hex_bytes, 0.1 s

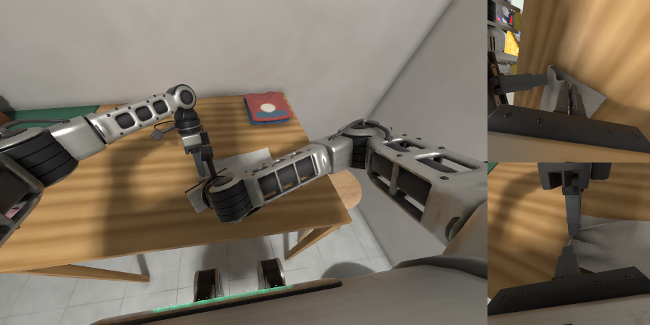R -114 403 239, -43 70 56, 79 0 61, 0. L -132 412 293, 15 86 -48, -28 50 82, 4. Base. Head -8 52. Camera 446, 0 79 62, 100 0 0

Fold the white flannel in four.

7DF801834800800800FF6800800800800800800F76800800800800800
